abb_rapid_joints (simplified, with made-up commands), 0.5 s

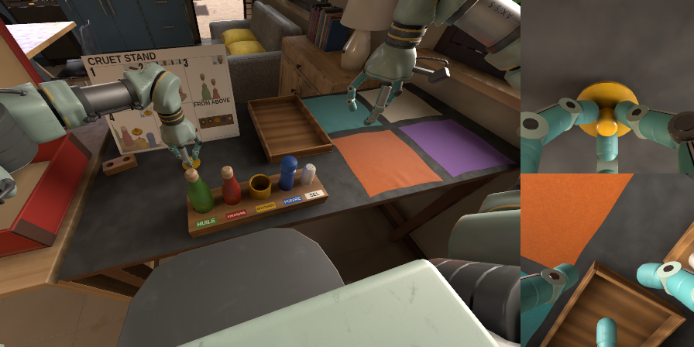R joints 112 65 -88 99 -132 142 71, 438 -406 200, 0 0 -100, 0 100 0, 54, tips 0 -35 147, 30 18 147, -31 17 147. L joints 98 17 -104 76 -110 97 -32, 574 77 30, 0 0 -100, 50 -86 0, 17, tips 0 16 147, 14 -8 147, -15 -9 147. Torso joints 243. Base. Head -16 50. Camera 99 -23 474, 61 -18 -77, -28 -96 0
T_ROB_R: MoveAbsJ [112.2,65.0,-88.3,99.0,-132.2,142.0,71.0], v10, fine, tool0;
T_ROB_R: g_MoveTo 54.0;
T_ROB_R: Set_thumb [0.0,-34.5,146.9];
T_ROB_R: Set_index [30.4,18.0,147.0];
T_ROB_R: Set_middle [-30.6,17.3,147.0];
T_ROB_L: MoveAbsJ [97.6,16.9,-103.7,75.9,-109.5,96.6,-31.8], v10, fine, tool0;
T_ROB_L: g_MoveTo 16.9;
T_ROB_L: Set_thumb [0.0,15.7,146.6];
T_ROB_L: Set_index [14.3,-8.3,146.7];
T_ROB_L: Set_middle [-14.8,-8.6,146.8];
Set_torso [243.0];
Set_base [0.0,0.0,0.0];
Set_head [-16.2,50.2];

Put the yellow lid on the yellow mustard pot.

T_ROB_R: g_MoveTo 54.4;
T_ROB_R: Set_thumb [0.0,-34.3,146.9];
T_ROB_R: Set_index [31.0,18.2,146.9];
T_ROB_R: Set_middle [-30.7,17.2,147.0];
T_ROB_L: MoveAbsJ [97.5,16.8,-103.7,75.9,-109.5,96.5,-31.8], v10, fine, tool0;
T_ROB_L: g_MoveTo 0.0;
T_ROB_L: Set_thumb [0.0,1.9,139.6];
T_ROB_L: Set_index [-2.3,1.1,136.8];
T_ROB_L: Set_middle [1.2,0.6,137.9];
Set_base [-0.1,-0.2,0.0];
